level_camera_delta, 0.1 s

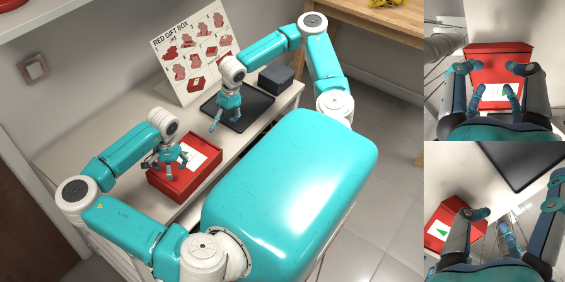R 37 892 866, -7 100 4, 80 8 -60, 24, tips 0 -18 123, 96 0 108, 0 19 123, -95 0 110. L -151 895 646, -2 100 2, -99 -2 -11, 52, tips 0 33 123, 33 0 123, 0 -33 123, -33 0 123. Base. Camera 1901, -1 76 64, 100 2 0

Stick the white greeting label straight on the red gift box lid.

R500500500500500500501t500500500i499500501m500500500r499500499 L469490472500500500501t500500500i500500500m500499500r500500500 B500500500
